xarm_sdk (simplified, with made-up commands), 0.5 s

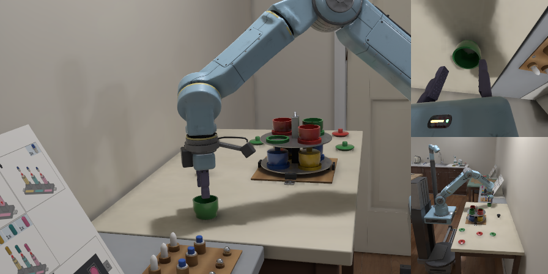R 591 205 924, 0 -1 -100, -43 90 -1, 62. Base. Camera 265 1160 1287, 31 -92 -24, -95 -30 -6
arm.set_servo_cartesian([591.2, 205.1, 924.3, -179.7, -0.1, -154.8])
arm.set_gripper_position(730)
base.move(0.0, 0.0, 0.0)

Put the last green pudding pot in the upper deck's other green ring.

arm.set_servo_cartesian([587.8, 207.8, 903.1, -179.7, -0.1, -154.9])
base.move(0.0, -0.1, 0.0)
